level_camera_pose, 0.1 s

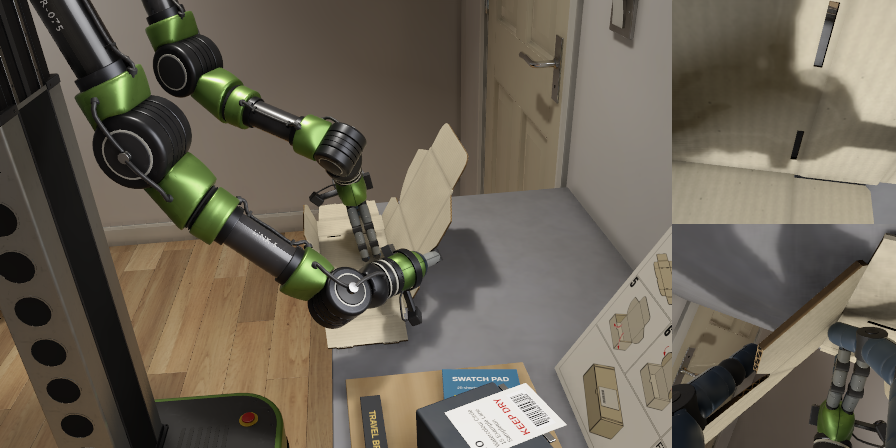R 82 596 931, 27 47 84, -90 43 5, 69, tips 0 -23 146, 12 39 147, -12 88 140. L 4 640 1133, 18 98 0, -10 1 99, 126, tips 0 95 132, 12 -94 133, -12 -91 135. Base. Camera 1423, -4 47 88, 100 9 0
R521649483527547584410543505069t500500500i500500500m500500500 L501660533518598500490501599126t500500500i500500500m500500500 B500500500

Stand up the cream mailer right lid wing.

R516649485527547584410543505067t500501499i500498499 L500663534518598500491502600126t500496503i500503501
